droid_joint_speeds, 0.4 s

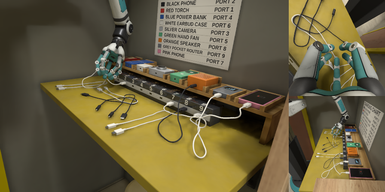R joints -25 77 73 -2 69 -74, 456 175 84, -56 -29 -77, -23 95 -20, 32, tips 0 -24 146, 23 -8 147, 14 19 146, -15 20 146, -23 -7 146. Torso joints 964. Base. Camera 28 -582 300, 62 71 -34, 77 -64 5

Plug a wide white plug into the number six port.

[0.18, -0.03, 0.06, 0.36, -0.05, 0.29, 0.79, 0.000, 0.000, 0.000, 0.000, 0.000, 0.000, 0.000, 0.000, 0.000, 0.000, 0.000, 0.000, 0.000, 0.000, 0.000, 0.000, 0.000, 0.000, 0.000]
